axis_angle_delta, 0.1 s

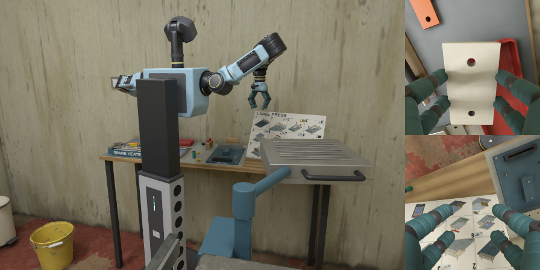R 394 -284 1192, 0 0 -100, 0 100 0, 45, tips 19 -31 131, 19 30 131, -19 30 131, -19 -30 131. L 381 472 927, 0 1 -100, 100 1 0, 51, tips 19 32 130, 19 -35 131, -19 -34 131, -19 33 131. Base. Camera -1045 -942 1426, 78 57 -25, 58 -81 -2

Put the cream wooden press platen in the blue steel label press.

right position: 0.0 0.0 0.0; rotation: 0.80 -0.60 -0.02 0.1; gripper: 4.5; thumb: 0.0 0.1 0.0; index: 0.0 0.1 0.0; middle: 0.0 0.1 0.0; ring: 0.0 -0.1 0.0
left position: 0.5 -7.0 0.6; rotation: -0.06 0.03 -1.00 9.6; gripper: 3.5; thumb: 0.0 -3.3 -1.2; index: 0.0 5.0 -2.5; middle: 0.0 5.1 -2.5; ring: 0.0 -4.9 -2.5
base: 0.0 0.0 0.0
